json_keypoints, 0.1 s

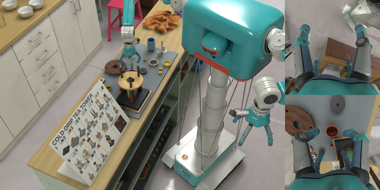R 267 -450 950, 1 1 -100, 55 83 1, 78, tips 0 -49 124, 42 0 124, 0 43 124, -42 0 123. L 405 398 1214, 0 0 -100, 0 -100 0, 126, tips 0 73 123, 73 0 123, 0 -73 123, -73 0 123. Base. Camera 1105 620 2118, -44 -52 -73, -73 69 -5
{"right": {"points": [266.0, -450.9, 1069.9, 239.6, -490.9, 949.4, 293.8, -409.1, 950.3], "thumb": [0.0, -49.0, 123.5], "index": [42.2, 0.0, 123.5], "middle": [0.0, 42.6, 123.6], "ring": [-42.1, 0.0, 123.3]}, "left": {"points": [405.0, 398.5, 1333.5, 404.7, 325.4, 1213.5, 404.6, 471.5, 1213.5], "thumb": [0.0, 72.7, 123.1], "index": [72.8, 0.0, 123.1], "middle": [0.0, -72.8, 123.1], "ring": [-72.8, 0.0, 123.1]}, "base": [0.0, 0.0, 0.000]}

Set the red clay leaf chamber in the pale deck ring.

{"right": {"points": [265.4, -451.6, 1027.7, 241.4, -488.2, 907.7, 289.8, -415.1, 907.7], "thumb": [0.0, -40.0, 123.5], "index": [39.4, 0.0, 123.5], "middle": [0.0, 39.6, 123.6], "ring": [-39.4, 0.0, 123.4]}, "left": {"points": [405.2, 398.6, 1333.4, 404.8, 325.6, 1213.4, 404.7, 471.7, 1213.4]}, "base": [-0.1, 0.0, 0.000]}
